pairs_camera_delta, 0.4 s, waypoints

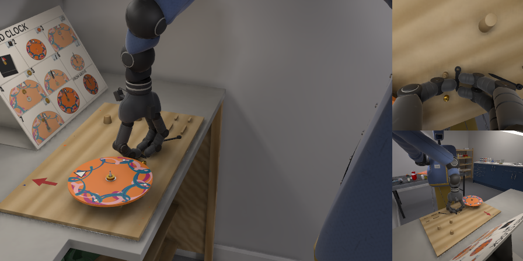R -139 61 1154, -3 87 49, 70 -33 64, 2, tips 0 -14 158, 15 11 160, -15 11 160. Base. Camera 631, 3 -87 -49

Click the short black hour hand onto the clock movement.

position x=+0 y=-5 z=-5 rotation rx=-0.6 ry=+0.3 rz=+0.0 grip=-2 thumb thumb_x=+0 thumb_y=+2 thumb_z=-1 index index_x=+0 index_y=-3 index_z=-1 middle middle_x=+0 middle_y=-2 middle_z=-1 | base forward=+0 left=+0 turn_left=+0.0
